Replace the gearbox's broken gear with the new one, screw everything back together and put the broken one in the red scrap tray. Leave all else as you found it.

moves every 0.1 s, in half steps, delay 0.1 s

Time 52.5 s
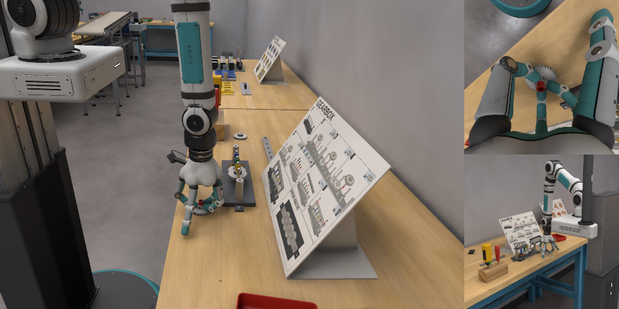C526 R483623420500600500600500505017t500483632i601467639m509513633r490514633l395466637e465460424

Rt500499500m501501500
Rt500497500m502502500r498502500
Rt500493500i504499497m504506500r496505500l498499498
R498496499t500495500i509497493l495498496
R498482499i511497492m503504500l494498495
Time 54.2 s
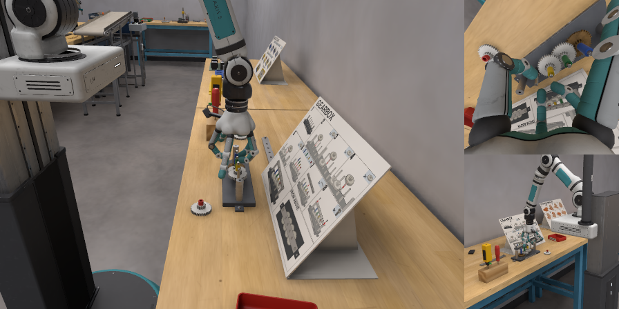C526 R504600448500600500600500504032t500476632i612463629m514520633r486520633l389464631e458447446

R503556505
R498552499
R497538498l498499498
R497518498
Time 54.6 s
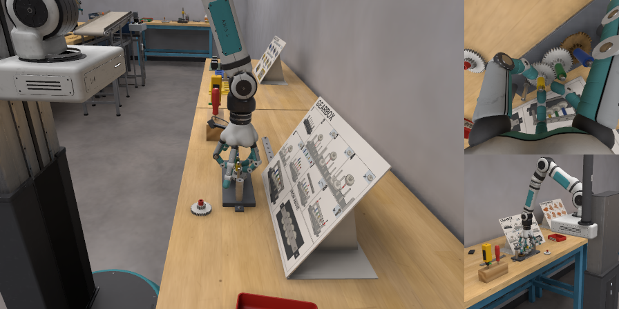C526 R507611451499600500600501504032t500476632i612463629m514520633r486520633l388464630e464456448

hold
hold
Rt500501500m499499500r501499500
Rt500504500m497496500r503496500
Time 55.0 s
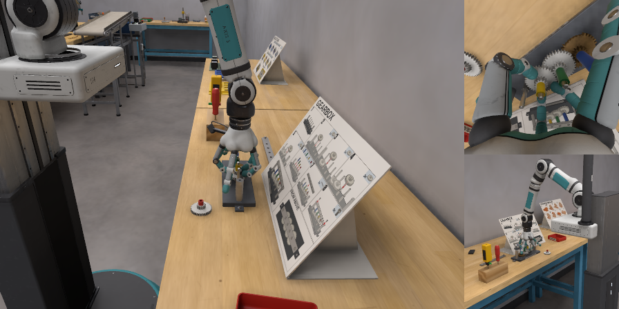C526 R506613451500600500600500504032t500476632i612463629m514519633r486519633l387463629e466457448

hold
Rt500504501m497496500r503496500
Rt500504501m497496500r503496500
Rt500504500m497496500r503496500
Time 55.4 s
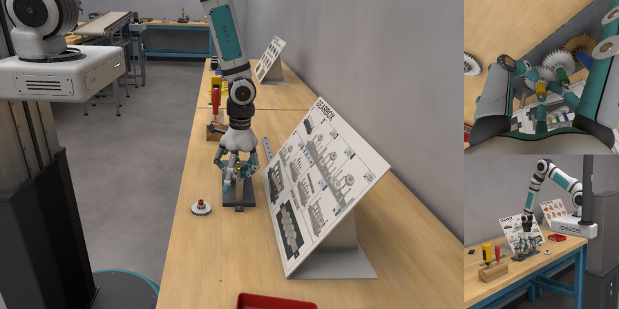C526 R506613451500600500600500504023t500480632i612463629m511516633r488516633l387463629e466457448

Rt500505500m497496500r503496500
Rt500505500m497496500r500500499
Rt500501499m499499499r501499499l501500501
R498500499t500502497i496501504m498498497r502497497l503501503
R498498499i494502505m499498497l505502505
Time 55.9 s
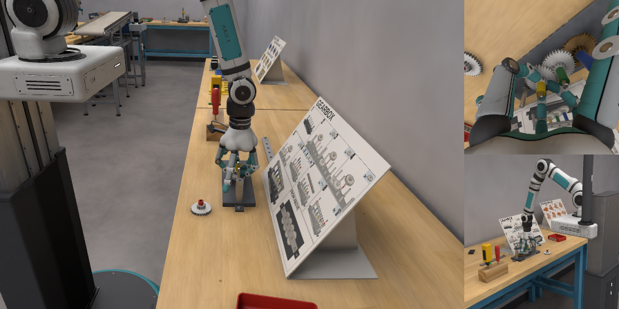C526 R506613451500600500600500504016t500485634i612463629m509513634r490514633l387463629e466457448

R498480499t500502498i494502505r502497498l505502505
R498456499
R497432498i495502504m499499499r502498499
R498418493l501500501
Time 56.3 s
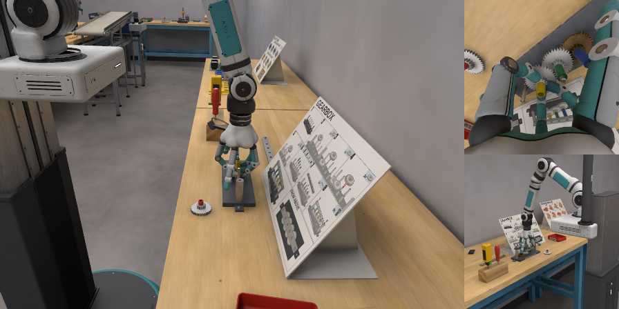C526 R507609451500600500600500504016t500484633i606465635m509512632r490513633l392465634e463454448

R493428477
R488450457i497501502
R482482432i497501502m499498498r502497498l501500501
R479506411i497501502
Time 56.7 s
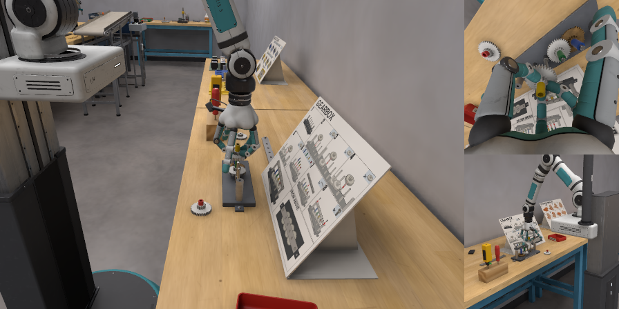C526 R505595447500600500600500504016t500484633i602467638m509513633r490513633l394466635e455444445

R473522402i497501502
R473526402m498498499l501500501
R474534405
R474542408
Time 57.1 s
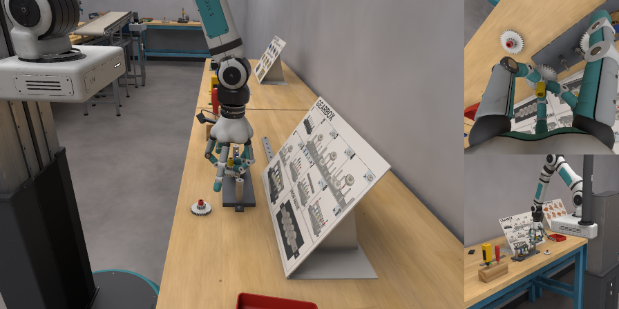C526 R501599427500600501600500504016t500484633i599468640m509512632r490513633l395466636e455445433

R478558421
R485574442498498499500
R491574467
R494562485
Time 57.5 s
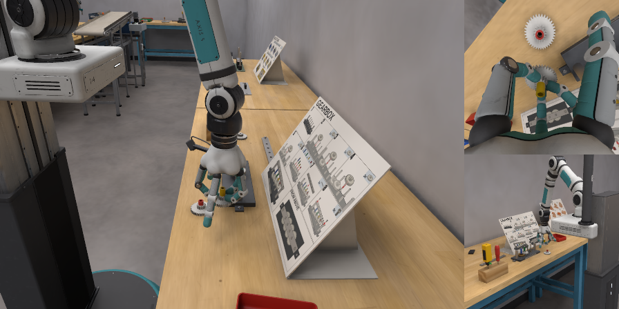C526 R496611410500600501600500505016t500484633i598468640m509512633r490513633l396466637e460454421

R497544495
R497530498
R497514500
hold
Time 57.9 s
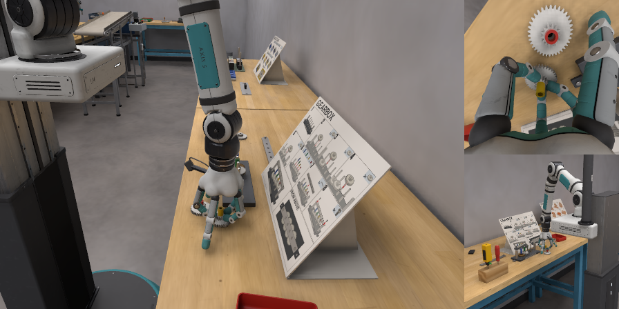C526 R496622408500600500600500505016t500484633i598468640m509512633r490513633l396466637e465463418

hold
hold
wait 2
R499500502
hold
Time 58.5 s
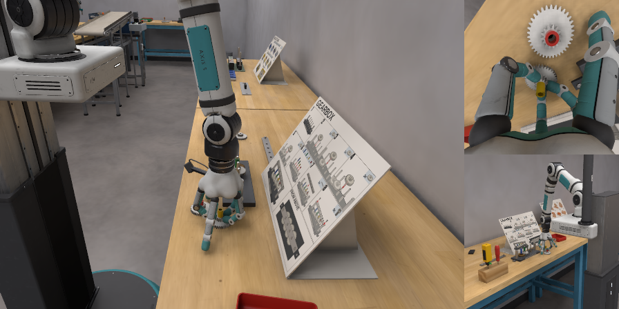C526 R496623408500600500600500505016t500484633i598468640m509512633r490513633l396466637e465463418

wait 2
Rt500502499m499499499r501499499
Rt500501500m500499500r500499500
Rt500499500m500501500r500501500
Rm501501500r499501500
Rt500498500r499501500
Rm501501500r499501500
Rt500495500m503504500r497504500
R498496499t500492500i507498495m504506500r495507500l496499497
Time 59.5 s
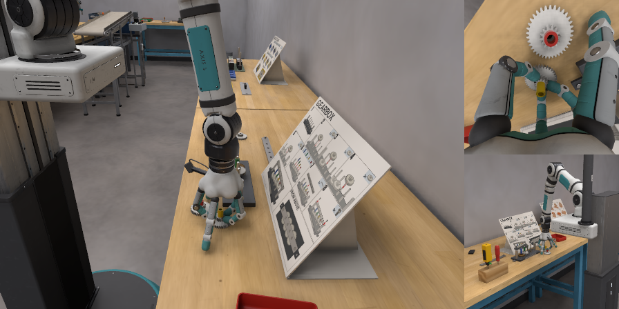C526 R496623408500600500600500505019t500482633i598468640m510513633r489514633l396466637e465463418

R498478499i510497492r497505500l494498495
R499454502t500498500i511496491
R499428507i508497493l496499496
R502414520l496499496
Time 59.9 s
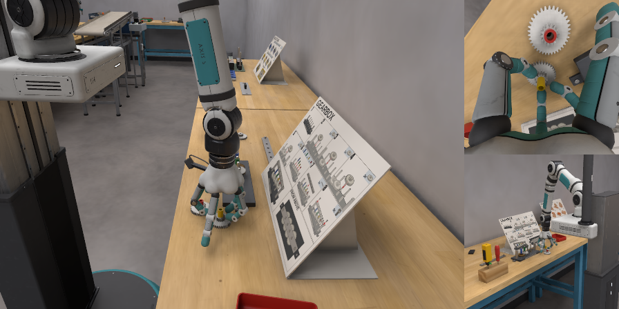C526 R496616409500600500600500505033t500475633i608465633m514519633r486520633l391464632e461456420

R508424550i503499498
R515446581
R518468599i501500499
R519480605
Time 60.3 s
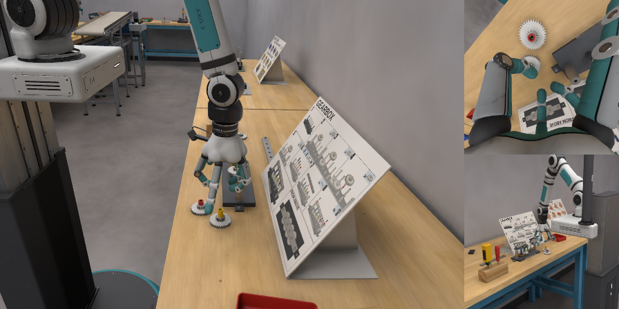C526 R498603418500600500600500505032t500476633i613463629m514519633r486520633l391465633e456447428

R519486605
R519486605
R519490605502500501500
R517496601
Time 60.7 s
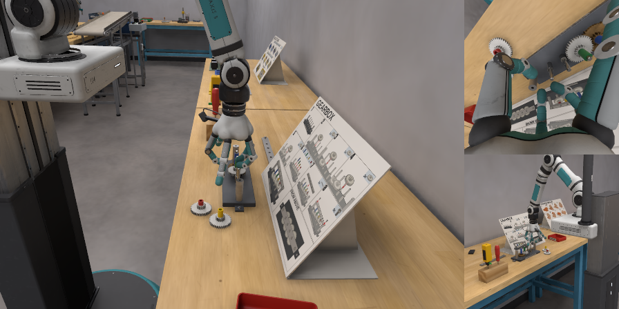C526 R502599441500600500600500505032t500476633i612464629m514519633r486520633l391464633e456446442

R513512580
R509532556
R504556527
R501570506
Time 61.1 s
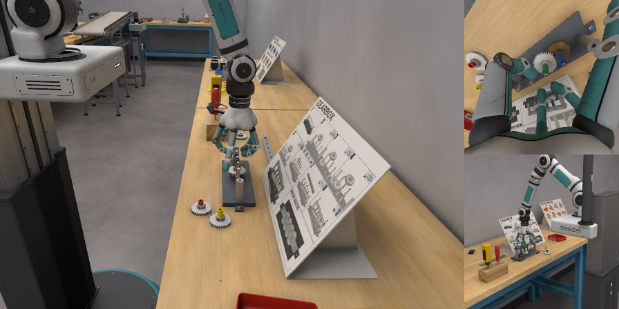C526 R506602459499600499600501505032t500476633i612464629m514519633r486520633l391464633e459449453

R497560498
R497540498
R497518498
hold
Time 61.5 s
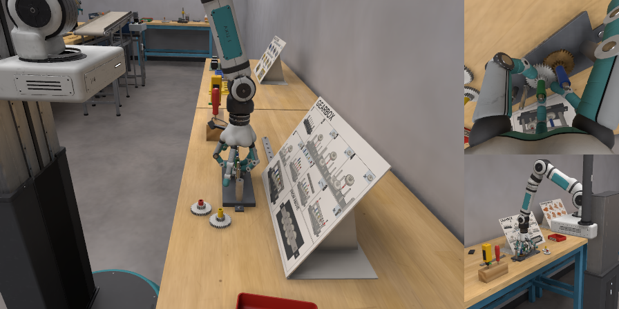C526 R506615460499600500600501505032t500476633i612464629m514519633r486520633l391464633e466459454

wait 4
R500498497
hold
hold
hold
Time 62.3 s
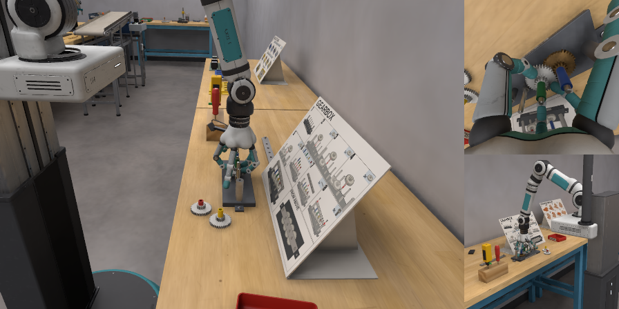C526 R506616460499600500600501505032t500476633i612464629m514519633r486520633l391464633e466459454

Rt500504500m498497500r502497500
Rt500505500m497496500r503496500
Rt500505500m497496500r503496500
Rt500505500m497496500r503495500
Rt500505500m497496500r503495500
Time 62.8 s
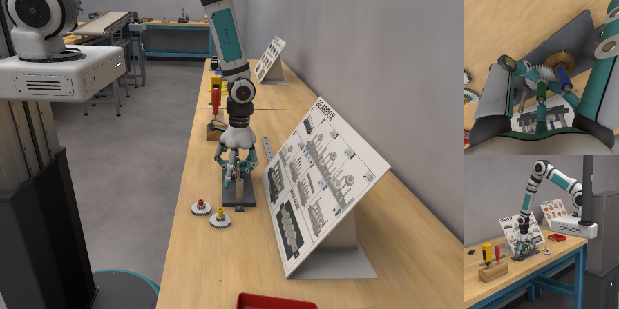C526 R506616460499600500600501505023t500481633i612464629m511516633r488516633l391464633e466459454

Rt500505500m497496500r503495500
Rt500501500m497495500r501499500
Rt500502498i500500501m499499498r501498498l497499497
R497500498t500503497i498501502m498498497r502497497l499500499
Ri495501504m499499497r502498497l501500501
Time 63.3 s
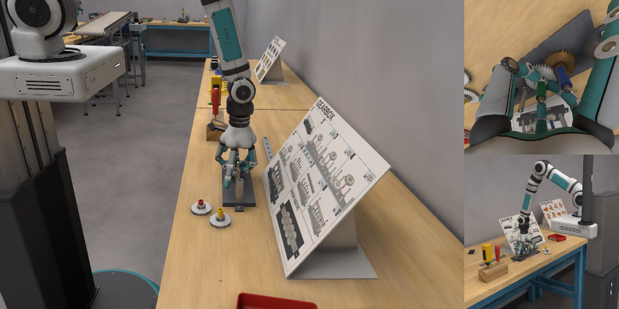C526 R506615460500600500600500505016t500484634i613464629m509512634r490513634l391464632e466459454

R497488498i494502505r502498498l502501501
R497468498i495502504l501500501
R498444499t500502499i496501503m499498499r501498499
R498428499i496501503l503501502
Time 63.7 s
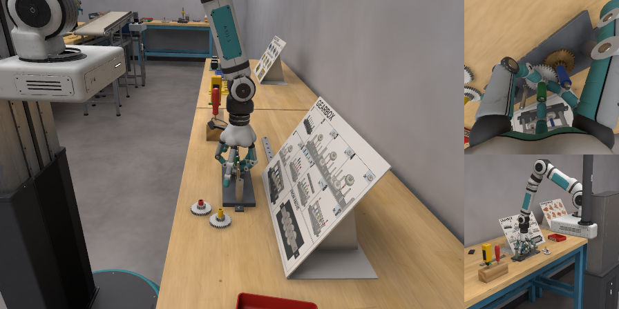C526 R506613460499600500600501505016t500485633i607465634m509513633r490513633l393465635e465457454

R495430506i496501503l501500501
R489446517l501500501
R480470538500496500500t500503498i496501503l502501502
R469492565500492500500l501501501
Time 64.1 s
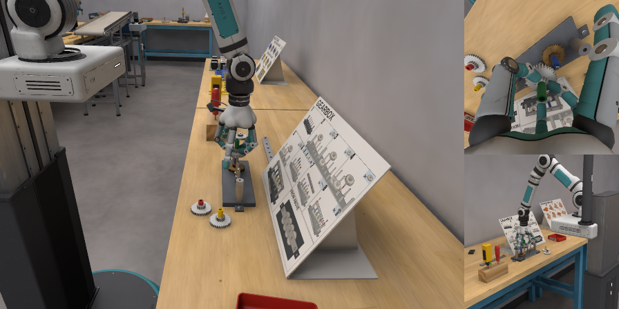C526 R505599462500600500600500505016t500484633i603467637m510513633r490513633l394465635e457447454

R459506583500490500500i497501502r502497498
R457514589500488500500i498501502m498498498
R457522589500488500500i498501501
R456530588502488501500
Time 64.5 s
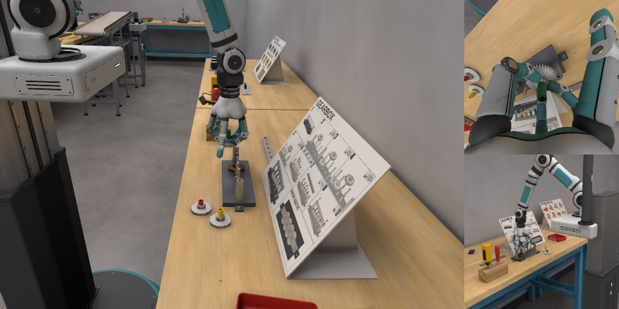C526 R498600479500600499599500512016t500485633i600467639m510513633r490513633l395466636e454446464

R460544578503488500500
R469564562501488498500
R479570539500490500500
R489564520502492501500
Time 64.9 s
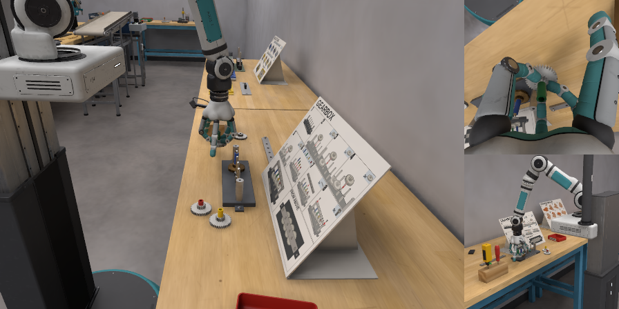C526 R490610496500600499598500521016t500484633i598468640m509513632r490513633l395466636e455454477

R495548506
R496534499
R498518499
R498506499
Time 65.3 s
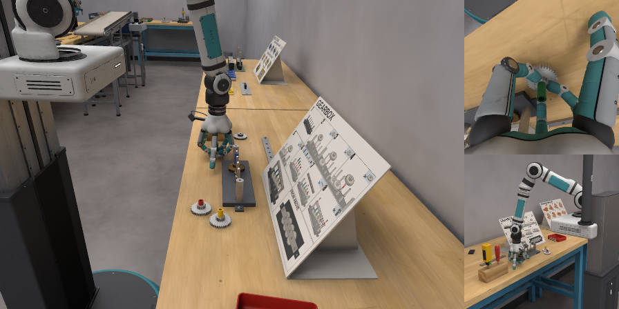C526 R488622499499600500597501524016t500484633i598468640m509513632r490513633l395466636e459463481

hold
hold
R498500496500498500500t500501499m499499500r501499499
Rt500499500m500499500r500499500
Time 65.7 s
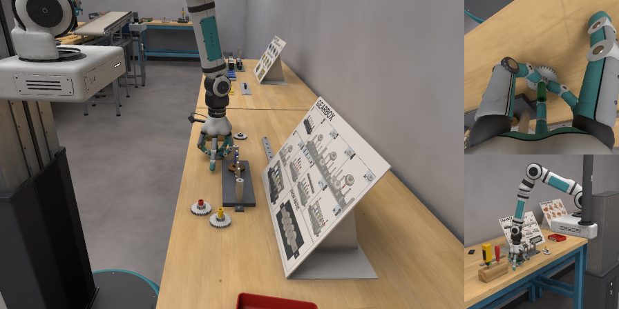C526 R488623499500600500597500524016t500485633i598468640m509513632r490513633l395466636e459464482

Rm500501500r500501500
R498498499t500499500m501501500r499501500
Rt500499500m501502500r499502500
Rt500499500r499502500
Rt500494500i501500499m503504500r497505500
R497496498t500492500i508498495m504505500r496505500l496499496
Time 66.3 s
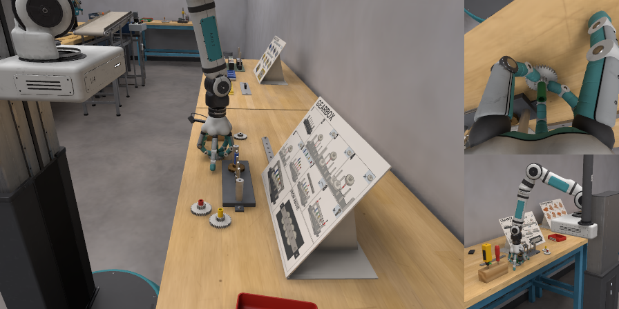C526 R488623499499600500597501525020t500483633i598468640m510514633r489515633l395466636e460464482

R497480498t500494500i511496493l495498496
R498460499t500498500i511496492l493498494
R500438497501502498500i507497494r500501500l493497494
R502428491l496499497
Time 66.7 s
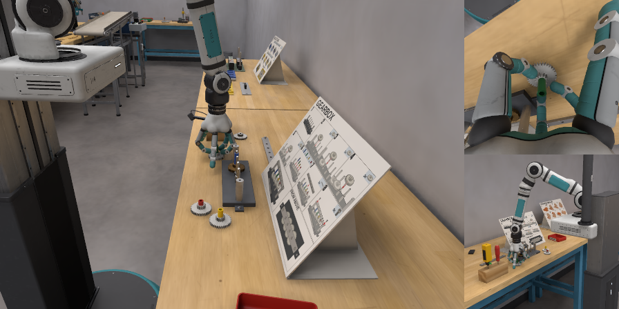C526 R488619499499600500597501525032t500476633i608465633m514519633r486519633l393465634e458460481

R514434470500506500500l497499497
R528446448499510502500i502500499
R541458430500514500500i501500499
R545468421500516500500
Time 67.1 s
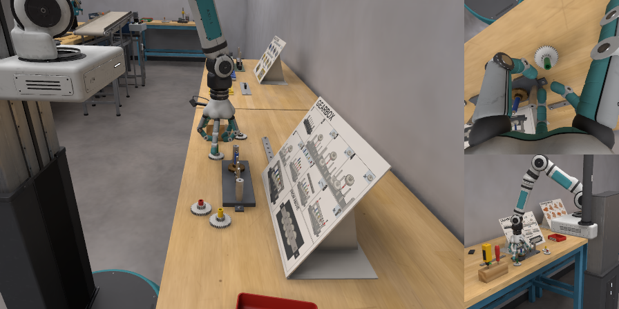C526 R492605493500600500598500521032t500476633i612463630m514519633r486520633l388464630e453450473

R545476415500516500500i501500499
R545482418498516499500i503499497
R535498433498512499500
R525518453500508500500
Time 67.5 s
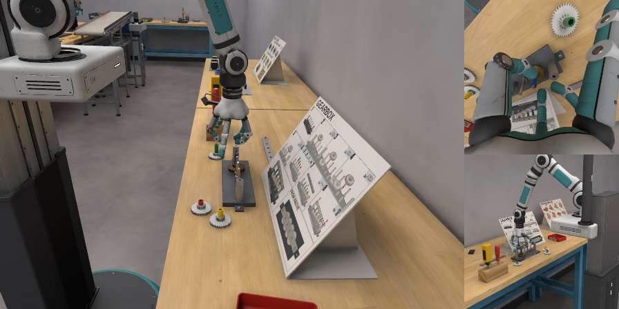C526 R502600476500600500600500509032t500476633i611464631m514519633r486520633l387464629e455447462

R512540476
R505554491498502499500
R498548499
R498534499
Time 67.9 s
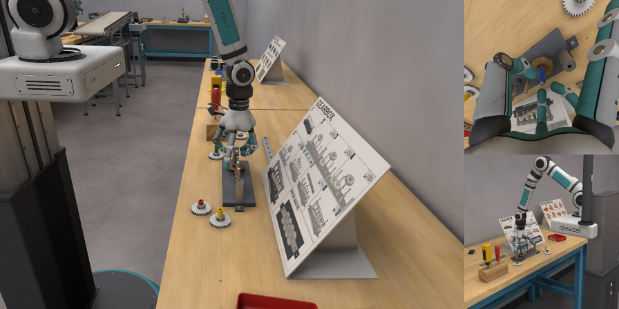C526 R506608469500600500600500505032t500476633i612464630m514519633r486520633l387464629e461454459

R497516498
R497504498
hold
hold
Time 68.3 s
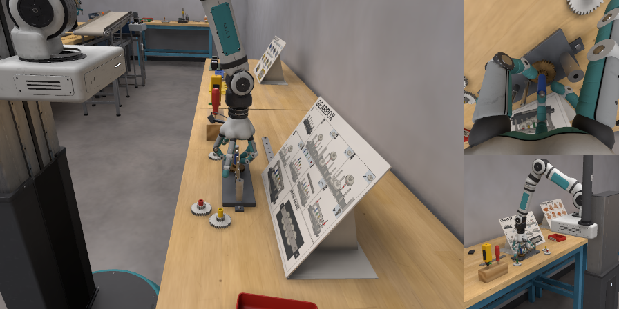C526 R505613469500600500600500505032t500476633i612464630m514519633r486520633l387464629e464457460

Rt500504500i501500499m498497500r502497500
Rt500505500m497496500r503496500
Rt500505500m497496500r503496500
Rt500505500m497496500r503496500
Rt500505500i502499498m497496500r503496500
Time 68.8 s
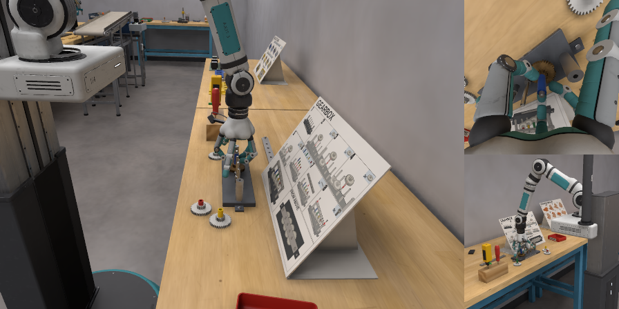C526 R506613470500600500600500505024t500480633i611464631m512516633r488517633l387464629e464457460

Rt500505500m497496500r503496500
Rt500505500m497496500r503495500
Rt500505500m497496500r503495500
Rt500501500m498498500r500499500
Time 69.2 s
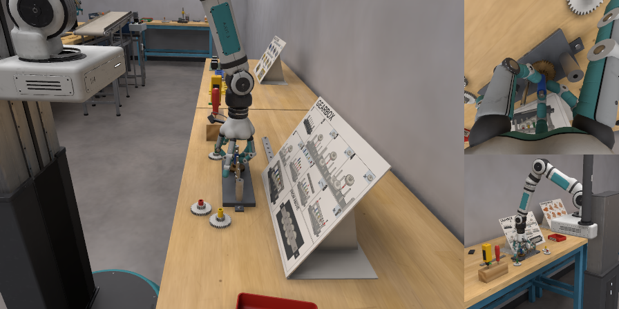C526 R506613470500600500600500505013t500486633i612464630m509512633r492512633l387464629e464457460

Rt500502498i500500499m499498498r501498498l501500501
Rt500503497i497501502m498498497r502498497l505502505
Rt500503497i496501504l506502505
R497486498i497501503l506502505
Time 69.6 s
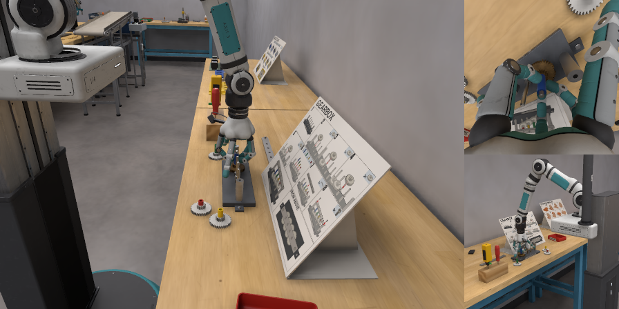C526 R506613470500600500600500505011t500487633i608465634m508511633r492511633l389464631e464457460

R497464498i498501501m499498498r501498498l504501504
R498444499l506502504
R496432499i499500501l504501503
R488442506500502500500l501500501
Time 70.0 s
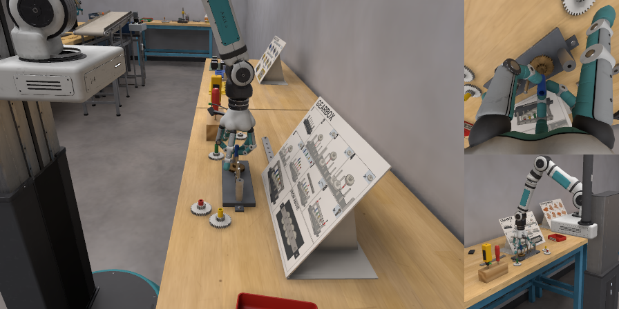C526 R506604470500600500600500505011t500487632i602467638m508511632r492511633l397467638e460452459

R471470518500506500500
R451502533502510501500
R434528547502514501500
R425548553500516500500
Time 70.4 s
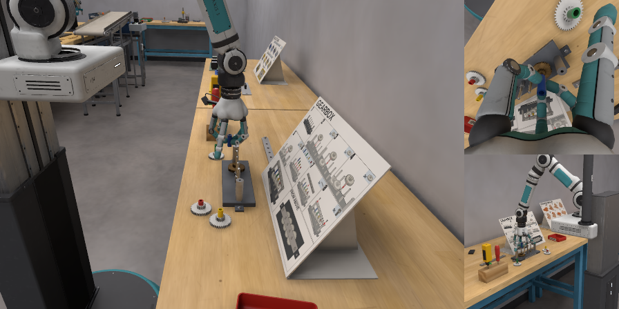C526 R498600475500600500600500499011t500487632i604466637m508511632r492511632l397466638e454446461

R427562549500518500500
R442568538502518501500
R461566523502514501500
R480556509501508498500
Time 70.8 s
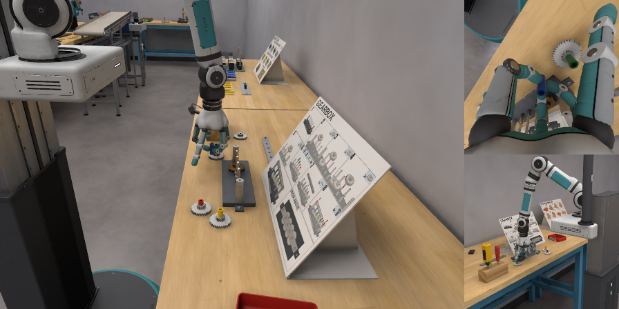C526 R484614485500600500599500486011t500487632i604466637m508511632r492511632l396466637e457453471

R490540503
R496522499
R498506499502500501500
hold
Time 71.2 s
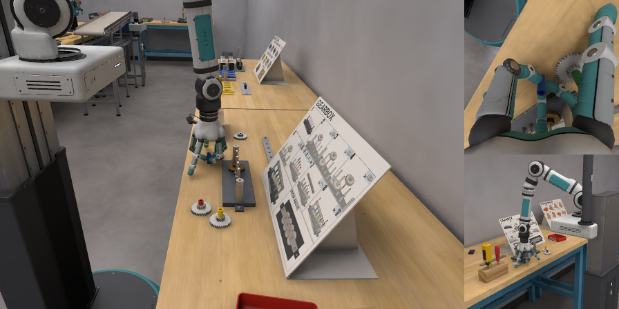C526 R483622486500600500599500484011t500487632i604466637m508511632r492511632l396466637e460460475

hold
hold
Rt500501499m499499499r501499499
Rt500500499m500499500r500499500l499500500
Rt500499500m500501500r500501500
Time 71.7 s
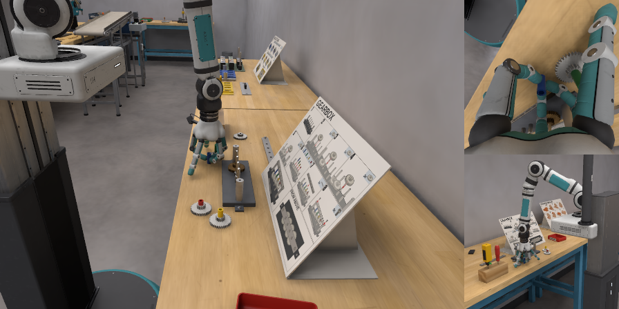C526 R483622486500600500599500484011t500487633i604466637m508511632r492511633l396466637e461460475

Rm501501500r499501500
Rt500499500m501501500r499501500l500500501
Rt500499500m501501500r499501500
Rt500495500m503504500r497504500l500499500
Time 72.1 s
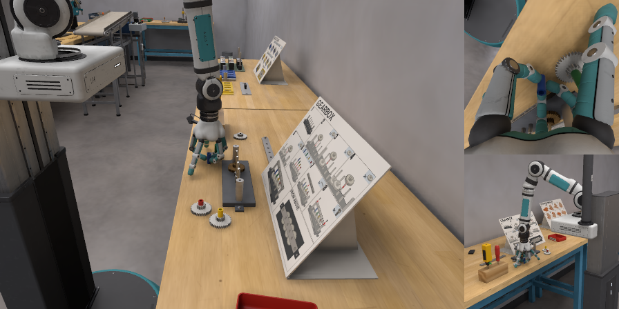C526 R483622486500600500599500484014t500486633i604466637m509512633r491512633l396466637e461460475

R498496499t500491500i504499496m505507500r495507500l496498496
R498476499i505499496
R500454497t500495500i504499497l493498494
R509438489500496500500i504499497l493498494
